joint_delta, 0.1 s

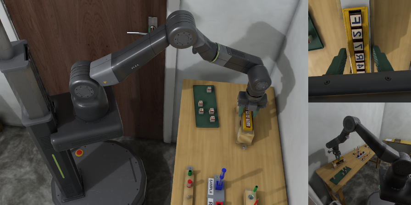R joints 12 64 52 0 64 -80, 701 -206 94, 0 0 -100, 92 -39 0, 50. Torso joints 508. Base. Camera 84 -934 1274, 16 60 -78, 96 -27 -1

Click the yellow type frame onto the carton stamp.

R500499499501502500500 B500500500
